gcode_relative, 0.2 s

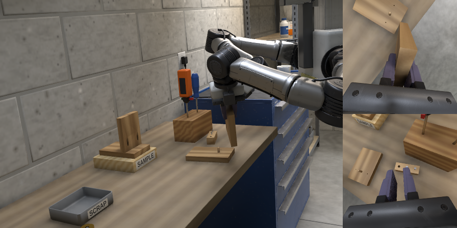R 422 18 160, 78 7 -62, 9 -100 0, 16. L 456 317 186, -8 -35 -93, -100 3 8, 19. Base. Camera 623 1465 471, 1 -97 -23, -100 1 -10

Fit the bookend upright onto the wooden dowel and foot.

T2 G91 G1 X2.9 Y-11.5 Z0.4 A5.2 B-1.9 C-5.6 S0.2
